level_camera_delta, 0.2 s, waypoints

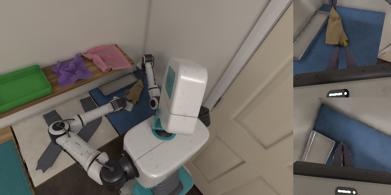R 83 964 964, -5 98 22, 82 16 -55, 4. L -3 950 716, 28 72 64, 92 0 -40, 21. Base. Camera 1020, 9 77 63, 99 -12 0

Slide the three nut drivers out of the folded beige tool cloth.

R508503506486499491501 L500500500 B500500500
